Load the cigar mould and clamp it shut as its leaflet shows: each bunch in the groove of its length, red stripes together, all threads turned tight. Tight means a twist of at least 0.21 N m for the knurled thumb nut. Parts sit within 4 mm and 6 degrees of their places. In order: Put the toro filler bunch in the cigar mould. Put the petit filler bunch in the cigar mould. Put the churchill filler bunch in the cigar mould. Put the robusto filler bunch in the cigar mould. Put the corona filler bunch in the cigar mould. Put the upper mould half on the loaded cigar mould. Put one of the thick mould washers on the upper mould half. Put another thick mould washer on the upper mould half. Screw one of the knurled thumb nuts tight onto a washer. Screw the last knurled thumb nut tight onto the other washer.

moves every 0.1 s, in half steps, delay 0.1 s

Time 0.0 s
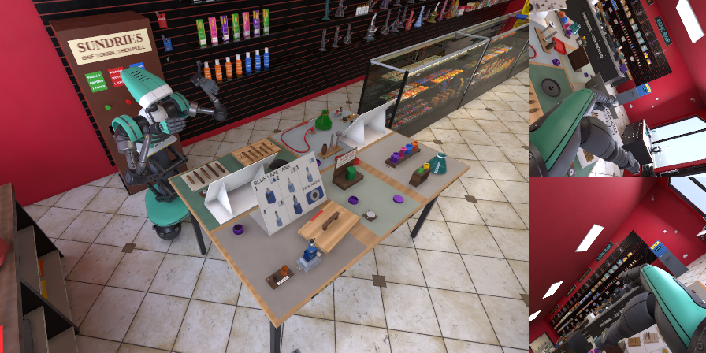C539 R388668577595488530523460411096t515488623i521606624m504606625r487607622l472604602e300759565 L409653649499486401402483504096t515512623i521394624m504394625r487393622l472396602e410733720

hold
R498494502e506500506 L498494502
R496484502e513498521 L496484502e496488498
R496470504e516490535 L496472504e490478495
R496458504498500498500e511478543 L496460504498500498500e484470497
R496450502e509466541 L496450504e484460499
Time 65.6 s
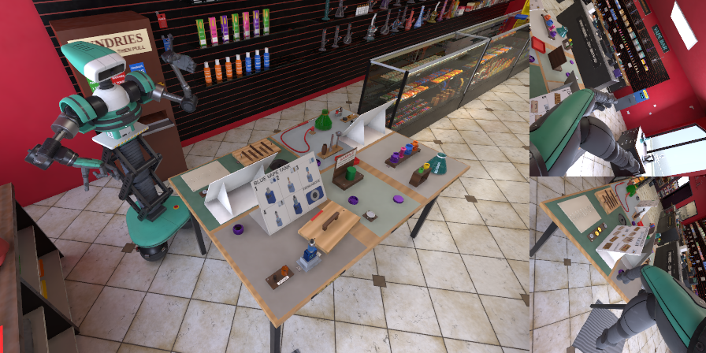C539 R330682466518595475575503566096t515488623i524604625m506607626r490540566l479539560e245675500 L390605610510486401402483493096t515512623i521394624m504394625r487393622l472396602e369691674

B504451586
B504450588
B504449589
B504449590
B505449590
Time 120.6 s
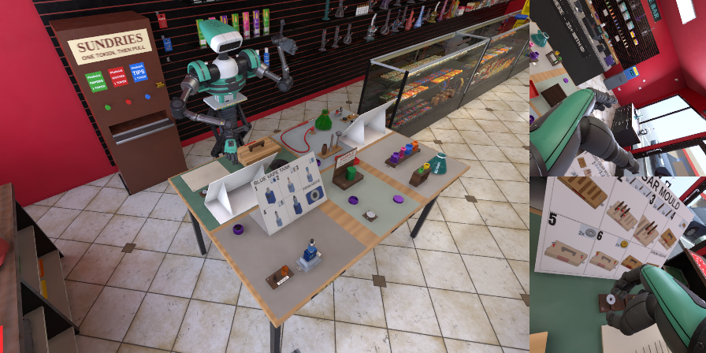C539 R449749590502600497504497400028t515525624i524568626m506568626r490540566l479539560e365685638 L525605683469486406407483533096t515512623i521394624m504394625r487393622l472396602e532691751

R477502454500586504500e580516498
R479516460502574504500
R484534471502556504500
R489556483502536504500
R494572494500518502500
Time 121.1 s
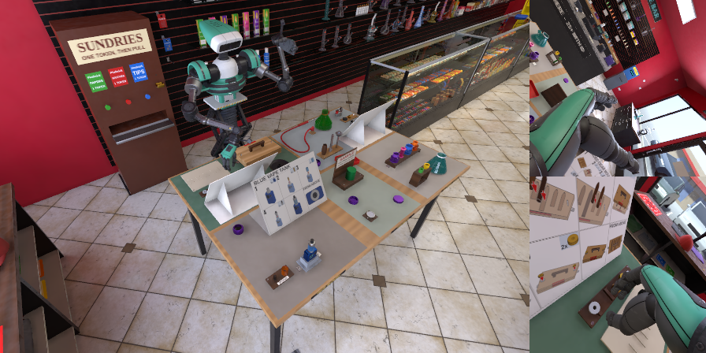C539 R444752579499600497441497419028t515525624i524568626m506568626r490540566l479539560e383689638 L526605683469486406407483533096t515512623i521394624m504394625r487393622l472396602e532691751

R498570500
R500554502
R500530502
hold
R500502500
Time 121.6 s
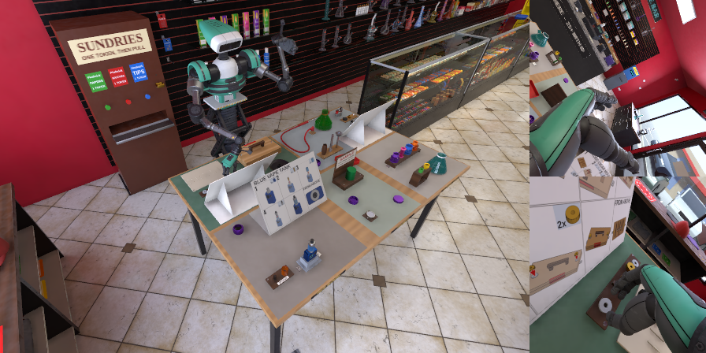C539 R443766578498600497435497424028t515525624i524568626m506568626r490540566l479539560e390695641 L526605683469486406407483534096t515512623i521394624m504394625r487393622l472396602e532691751

R500500500
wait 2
R500504500
R500510498
R502520498
R504524496
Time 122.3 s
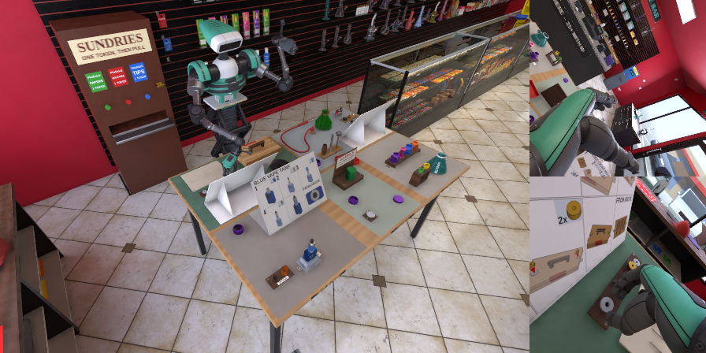C539 R443768578498600497435497424028t515525624i524568626m506568626r490540566l479539560e390695641 L526605683469486406407483534096t515512623i521394624m504394625r487393622l472396602e532691751

R504520496
R502514498t500502501i500497500m501496500
Rt500504501i500496500
R498504500i500496500
Rt501504499i500497499m500497499
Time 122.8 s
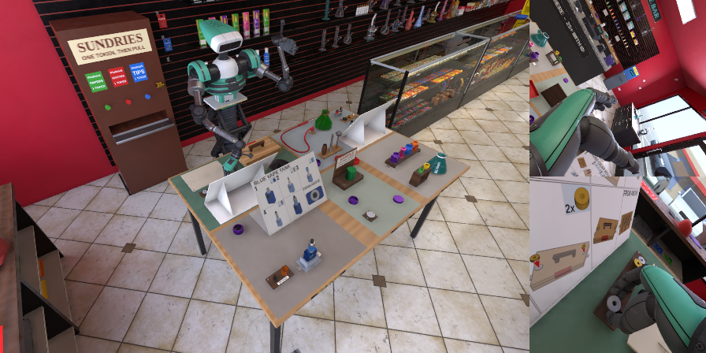C539 R444773578498600497435497424024t515526625i524566626m506565626r490540566l479539560e393697643 L526605683469486406407483534096t515512623i521394624m504394625r487393622l472396602e532691751

Rt501506498i499497499m499496498r500500498l501501498
Rt500505498i500498499m499497498r500500497
Rt500507499i500496500m500495499l501500497
R500496500t500508498i500496499r500500497l500500498
R500486500r500500497l500500498
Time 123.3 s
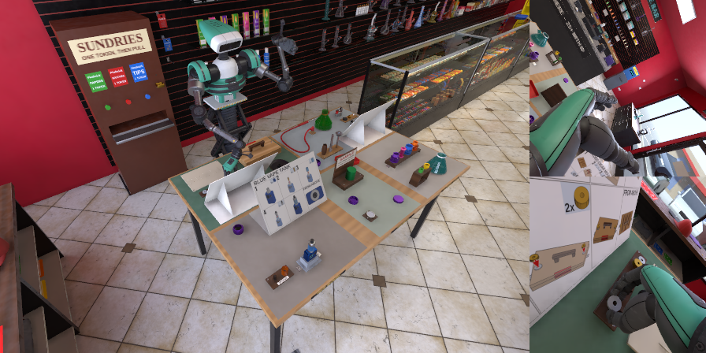C539 R444773578498600497435497424021t515528624i524564625m506564625r490540563l479539557e393697643 L526605683469486406407483534096t515512623i521394624m504394625r487393622l472396602e532691751

R502470500t500507498l500500498
R500444500t500505499i499498500m500496499r500501498l500501498e479476482
R500424500e471468480
R502414504500498500500r500502500e471468480
R509416515500494500500t500504499l500500501e473472484
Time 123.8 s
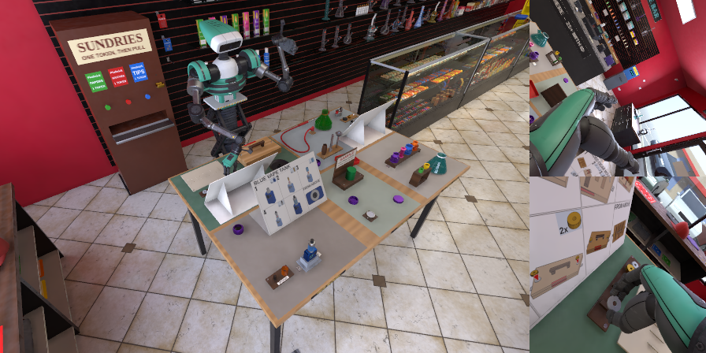C539 R444763578498600497435496424021t515528624i524564626m507564626r490540560l479540554e389693640 L526605683469486406407483534096t515512623i521394624m504394625r487393622l472396602e532691751

R525436540500482500500i500499499m499497498r500500501
R543460567502472500500t500503500r500500502l500499502
R558484592502462502500i500499500m500498499
R565494605502456500500t500506499m500497499
R568500611500452500500t500508498i500498500r499500500e504506504
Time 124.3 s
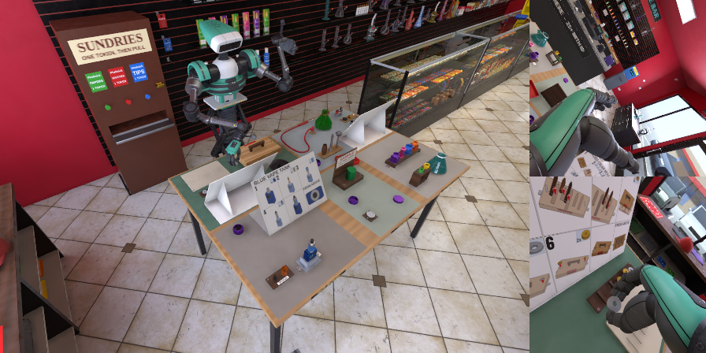C539 R452749590498600496450496413022t515527625i524564625m506563625r490541562l478540556e384690638 L525605683469486406407483534096t515512623i521394624m504394625r487393622l472396602e532691751

R570500611500452500500t500506498r499500499l501501499e512504503
R570500611502452500500t499504499e522506504
R570500611502454500500t499503499i500499499m500497499e528510506
R570498609502454500500r500500501l500500501e533510508
R570500611502452500500l500499501e537510511
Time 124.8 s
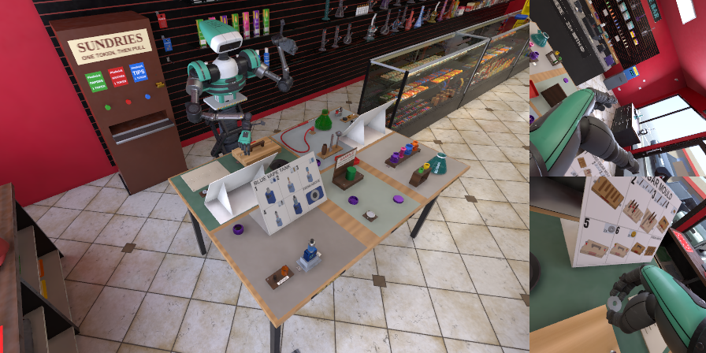C539 R470749618499600496490496401021t514527624i524563626m506564626r490541561l479540555e387692639 L526605683469486406407483534096t515512623i521394624m504394625r487393622l472396602e532691751

R568500611500452500500t501507499i499498500m500496499e541510513
R568498611500452498500t501508499i499497500r500500499l500500499e547508513
R568500611502454498500r500500497l501501498e551508516
R568502611502454500500e555508520
R567502607500454500500t500505498i500498499e556506524
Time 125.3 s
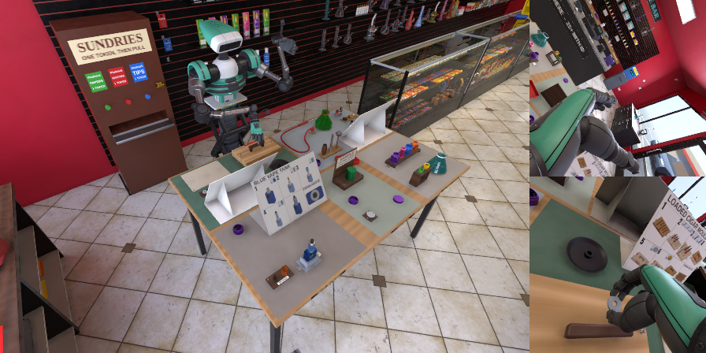C539 R488749646501600496531496405021t515528625i524564626m506564626r490541561l478540555e399694642 L525605683469486406407483534096t515512623i521394624m504394625r487393622l472396602e532691751

R563508599500456500500t500504499m500497499e552506526
R547526576502468498500t500503499i500499500r500500501l500500501e538512525
R531542548502480498500r500500502l500499502e523516522
R512546523500490498500t500504499
R504536506
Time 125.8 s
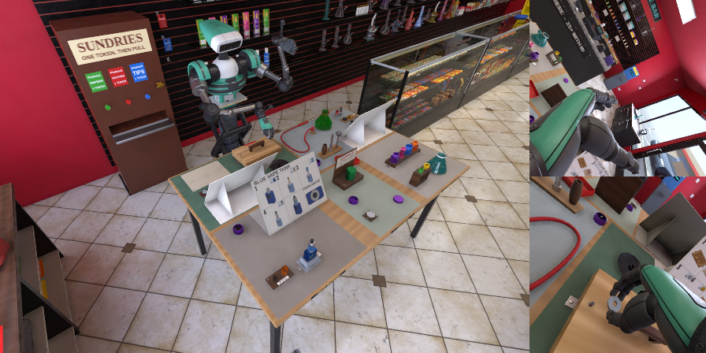C539 R501753667502600497559497419021t515527624i524564626m506564626r490541560l479540555e411697649 L526605683469486406407483534096t515512623i521394624m504394625r487393622l472396602e532691751

R498520500t500503500r500500501
hold
R500500500r500500502l500500501
Rt500503499m500498499
Rl501500501
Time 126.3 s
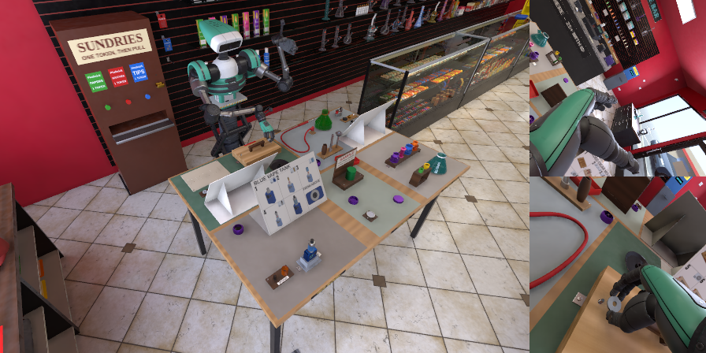C539 R502759669502600497561496421022t515527625i524564626m506564626r490541563l478539557e411699650 L526605683469486406407483534096t515512623i521394624m504394625r487393622l472396602e532691751

R502500502l501500501
R506502504r500499501
R512506507l500500501
R515510509
R513510509
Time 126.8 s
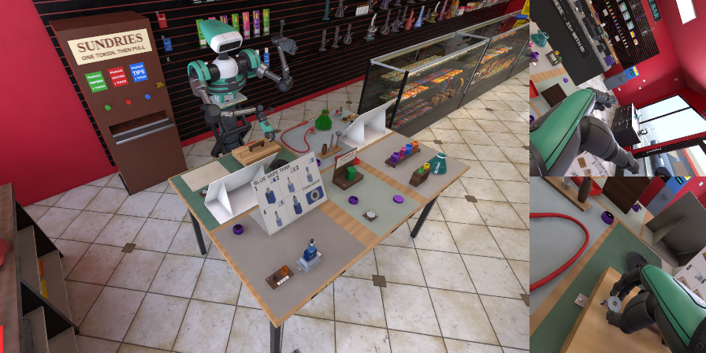C539 R504760670502600497561496421022t515527624i524564626m506564626r490540565l479539558e412699651 L526605683469486406407483534096t515512623i521394624m504394625r487393622l472396602e532691751

R510510507r500500499
R504510502l500500499
R502510502
R500506502
R500504502
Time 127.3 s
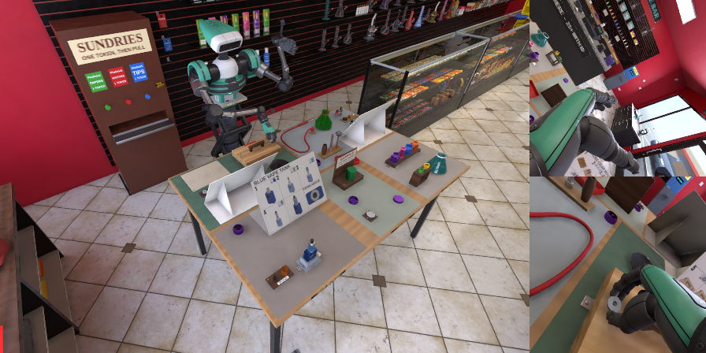C539 R506763671502600497561496421022t515527624i524564626m506564626r490540564l478539558e414700653 L526605683469486406407483534096t515512623i521394624m504394625r487393622l472396602e532691751

hold
hold
hold
R498500500t500502500m500499500
R498502498t501500500i500499500m500499500
Rt500499500i500501500m500501500
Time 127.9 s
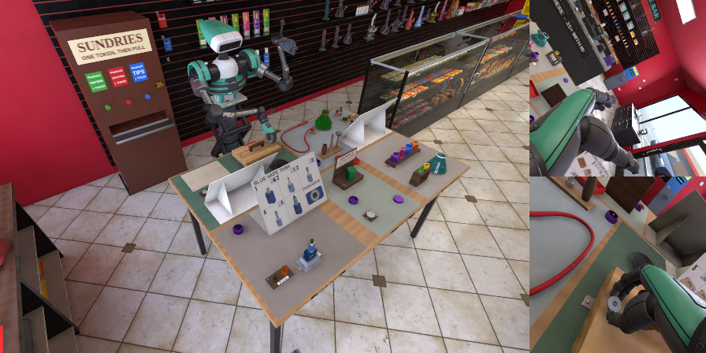C539 R506763671502600497561496421022t515527625i524564626m506564626r490540564l478539558e414701653 L526605683469486406407483534096t515512623i521394624m504394625r487393622l472396602e532691751

R500498500t500498500i500502500m500502500
R500494500t500498500i500503500m500503500
R500490500t500497500i500504500m500503500
R500482500t500499500i500505500m500504500r500500501l500500501
R500478500r500500502
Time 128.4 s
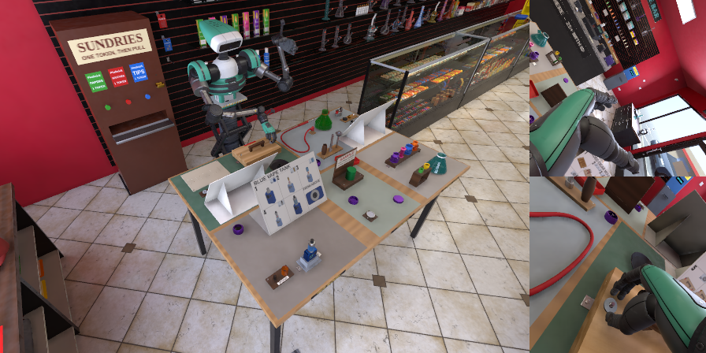C539 R506762671502600497561496421029t515524625i524567626m506567626r490540564l478539558e414700653 L526605683469486406407483534096t515512623i521394624m504394625r487393622l472396602e532691751

R500484500i500502500
Rt500501500l501500501
R500498500
Ri500499499m500500499
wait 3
R500500500
hold
hold
R500500500t500499500i499502501m500499500
Rt500491501i498511502m499492496
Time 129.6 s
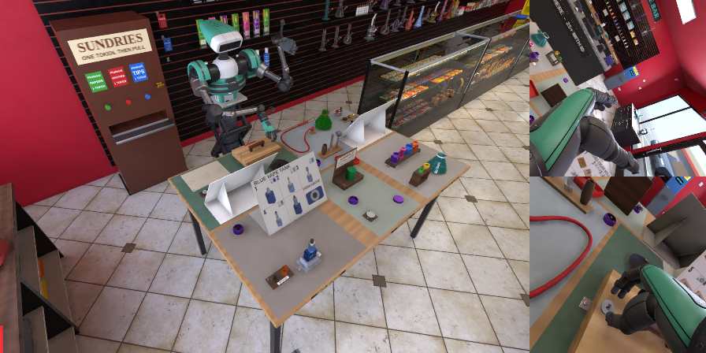C539 R506760671502600497561496421030t515524625i524569625m506570625r490540566l479539559e414700652 L526605683469486406407483534096t515512623i521394624m504394625r487393622l472396602e532691751

Rt500479501i497522502m499481479
Rt500471500i494530499m499475460
Rt501473498i495523498m500483458
Rt500482497i497515497m501493474
Ri497506498m501500488
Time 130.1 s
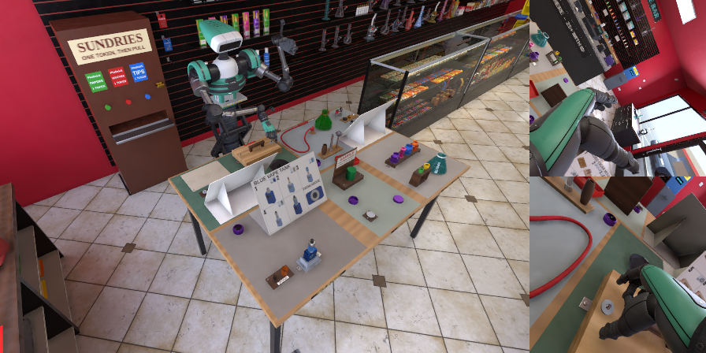C539 R506760671502600497561496421060t515496625i518599626m505544588r490540566l479539559e414700653 L526605683469486406407483534096t515512623i521394624m504394625r487393622l472396602e532691751

Rm501500495
hold
R500492500m500500498
R500480500e505488492
R496466494t500505501i499495501
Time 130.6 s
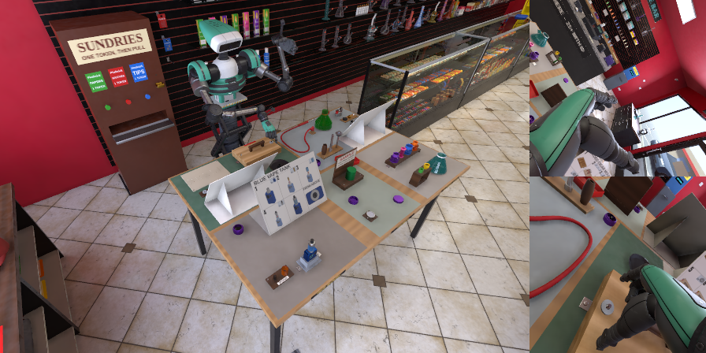C539 R506759671502600497561496421071t515488623i516605624m506544575r490540566l479539559e414700652 L526605683469486406407483534096t515512623i521394624m504394625r487393622l472396602e532691751

R487454483500504500500t500510501i499489501
R471454464500508500500t500512501i500489501
R450466440500514500500t500511499i500488495
R432484419502520502500t500511494i500488488e433484461
R422494408502522502500t500512487i501487483e422482462
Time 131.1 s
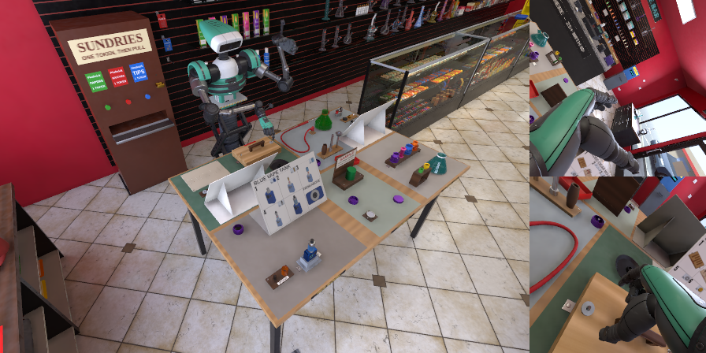C539 R500750664503600496557496418052t515500624i515592625m506544574r490540566l479539559e408696647 L526605683469486406407483534096t515512623i521394624m504394625r487393622l472396602e532691751

R419500404500522502500t500512484i501489487e418482466
R419502404500522502500t501509487i501496493e416484474
R419500404500524502500i501496498e417482478
R419498402502524500500t500503498i500497500e419480484
R419500402502524500500i500499500e423480488
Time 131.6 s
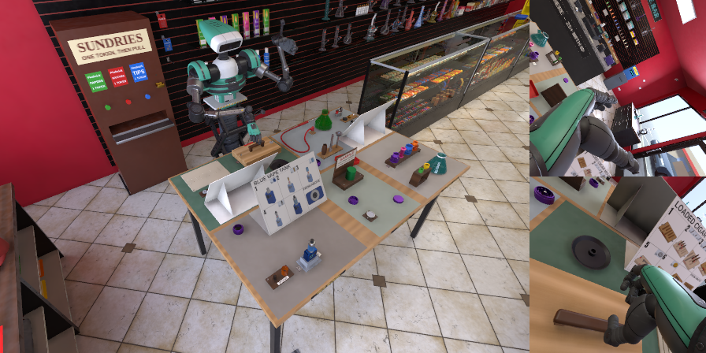C539 R480749640501600497539497408028t516517607i516577607m506544574r490540566l479539559e387691639 L526605683469486406407483534096t515512623i521394624m504394625r487393622l472396602e532691751

R419500404500522500500t500504499i500498499m500500498r500500499l500500499e426480495
R419500404500522502500t500502500i500499500m500499500r500500501l500500501e432476497
R419500404500524502500i500498500r500501500l500500501e438476500
R419498402500524500500t500502500i500497500m500500498r500501498l500500498e442476502
R419498402500524500500t501500500i500500501m500501500r499500500l501500500e448478504
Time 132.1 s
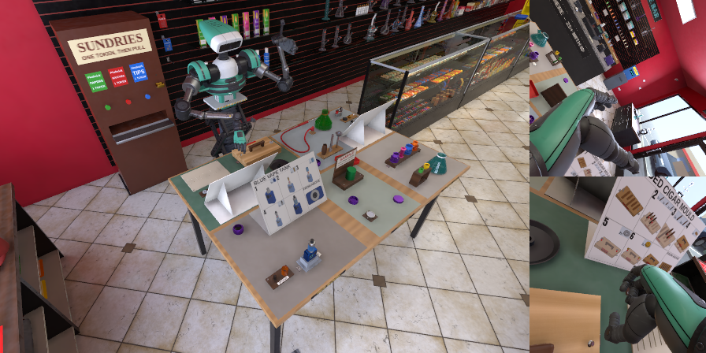C539 R458749615500600498519498402023t516520606i516573607m506543574r490540566l479539560e369685638 L525605683469486406407483534096t515512623i521394624m504394625r487393622l472396602e532691751

R419498402500522500500i500501500r500499501l500500501e453478507
R421498404500522500500m500500502l500500501
R419500404500524500500
R419500404502524500500
R419498402500522502500
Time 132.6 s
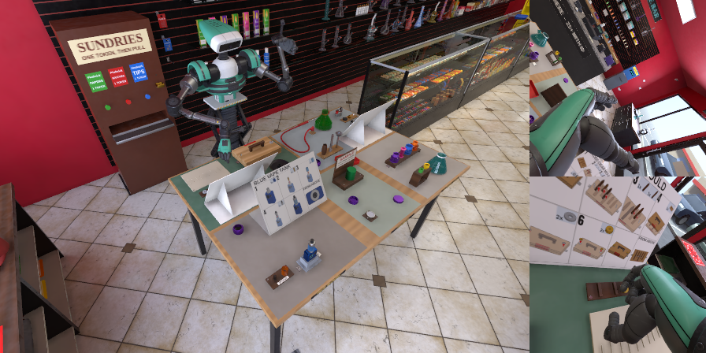C539 R437749591500600499499499400023t517520606i517574607m506544574r490540566l478539559e357681639 L525605683469486406407483534096t515512623i521394624m504394625r487393622l472396602e532691751

R419498402500522500500
R419500404500524500500e496488498
R419500404500524500500
R422502408500522500500
R430510417500520500500
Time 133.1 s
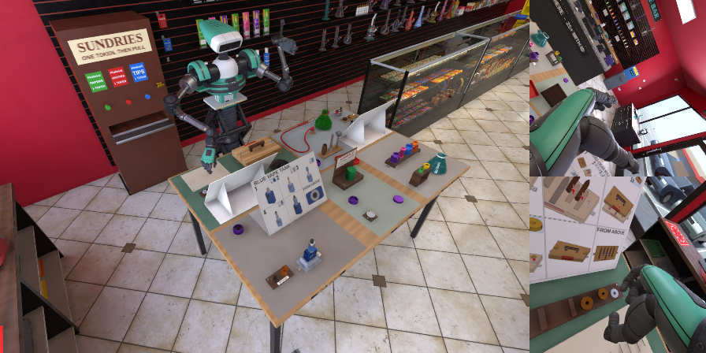C539 R416749566500600500478500402023t517520606i517574607m506544574r490540566l478539559e355678640 L525605683469486406407483534096t515512623i521394624m504394625r487393622l472396602e532691751

R446530436498516500500
R467552460498510500500
R483572481
R494580494
R500572500
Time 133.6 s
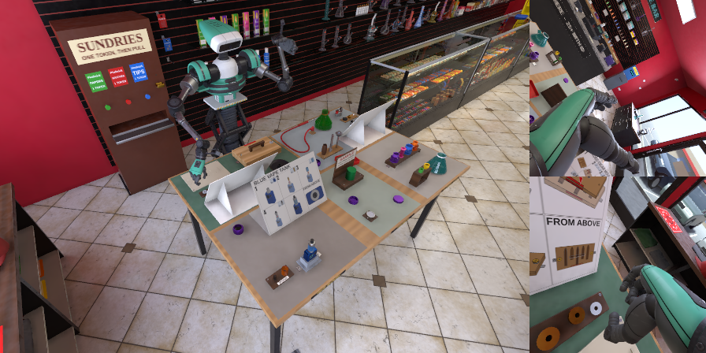C539 R404759551500600501467501406023t517520606i517574607m506544574r490540566l478539559e361683639 L526605683469486406407483533096t515512623i521394624m504394625r487393622l472396602e532691751

R504554502
R502532504
R502512502
hold
hold
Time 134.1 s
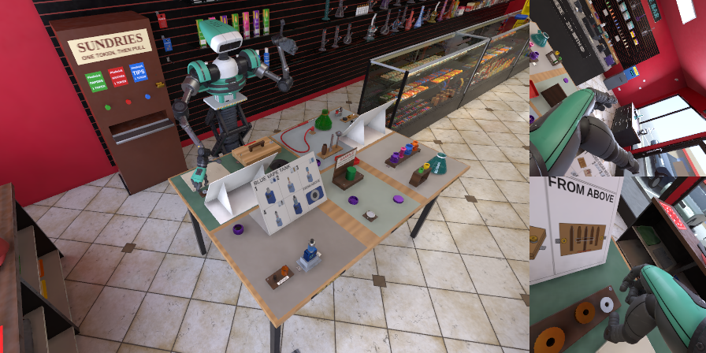C539 R404771551500600500467500406023t517520606i517574607m506544574r490540566l478539559e366688639 L526605683469486406407483534096t515512623i521394624m504394625r487393622l472396602e532691751

hold
R502504500
R502510500
R504518500
R504520498500502502500
R502520498
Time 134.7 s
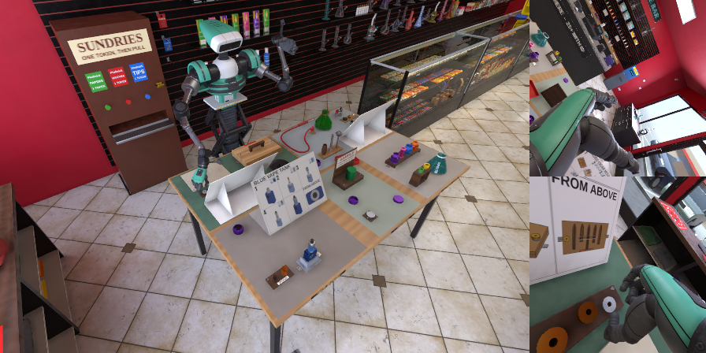C539 R404773551500600500467500405023t517520606i517574607m506544574r490540566l478539559e367689639 L526605683469486406407483534096t515512623i521394624m504394625r487393622l472396602e532691751

R500518500
R500514500
R502508500
hold
hold
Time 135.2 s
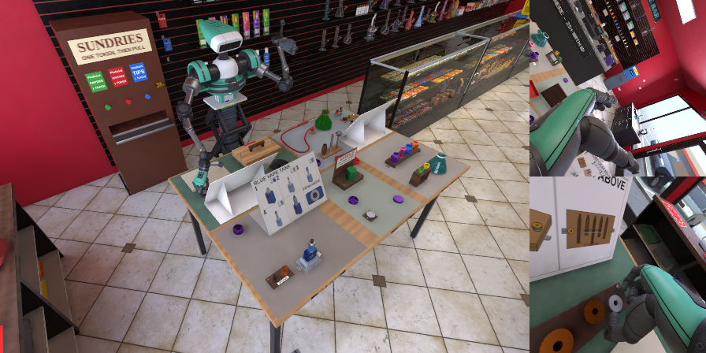C539 R405777551499600500467500406023t517520606i517574607m506544574r490540566l478539559e371691640 L526605683469486406407483534096t515512623i521394624m504394625r487393622l472396602e532691751

hold
R500500500
R500502500
R500504502
R500504502
hold
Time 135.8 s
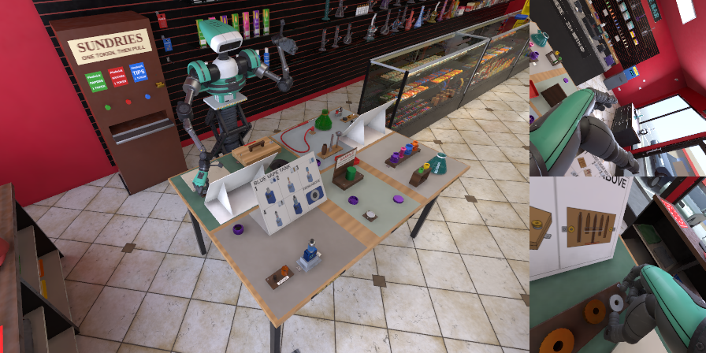C539 R405777551499600500467500406023t517520606i517574607m506544574r490540566l478539559e372692640 L526605683469486406407483534096t515512623i521394624m504394625r487393622l472396602e532691751

hold
R500500500
hold
hold
Rt500505500i500495500
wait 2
Rt500502500i500495500
Rt500502500
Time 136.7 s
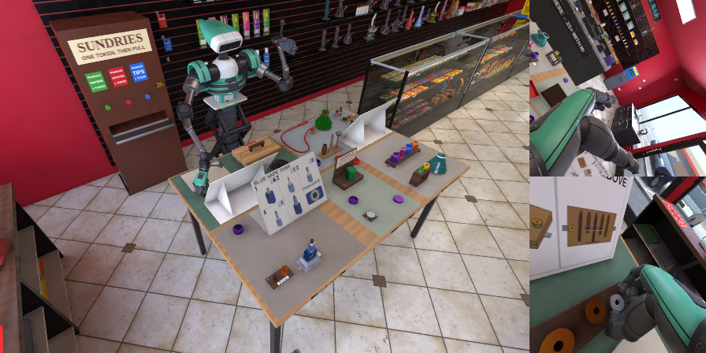C539 R405778551499600500467500406017t517525606i517569607m506544574r490540566l478539559e372692640 L526605683469486406407483534096t515512623i521394624m504394625r487393622l472396602e532691751

Ri500495500
Rt501503500i501495500
Rt501503500i501495500
Rt500500499i500499499
R500502500t500502498i500497498m500500498r500501498l500500499
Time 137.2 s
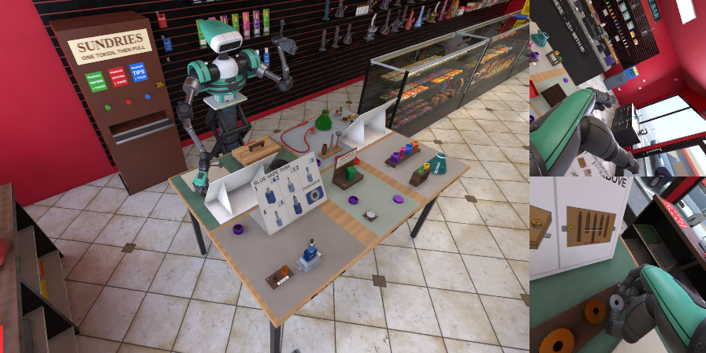C539 R404778551499600500466500406012t517526607i518564608m506544574r490540566l478539559e372692640 L526605683469486406407483534096t515512623i521394624m504394625r487393622l472396602e532691751

R500504500t500503498m500500497r500500497l501500497
Rt500504499i501496499m500500497
R500504500m500500497r500500497
Rm500500497r500500497l500500498
Rm500500497r500500497l500500498
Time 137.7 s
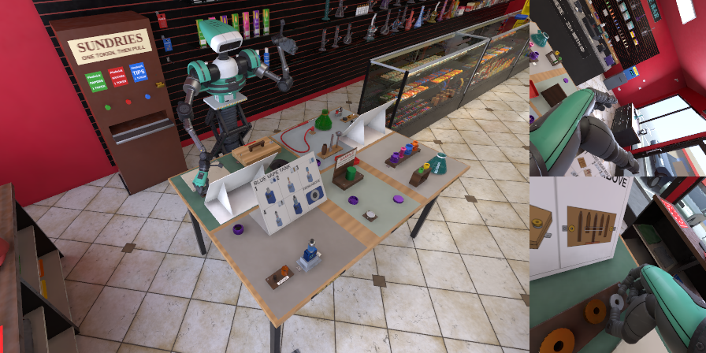C539 R405778551499600500466500406012t518527607i518565608m506544570r490540563l479539556e372692640 L526605683469486406407483534096t515512623i521394624m504394625r487393622l472396602e532691751

R498504500
Rm500500497r500501497l500501498
hold
hold
R500502500m500501498r500501499l500501499
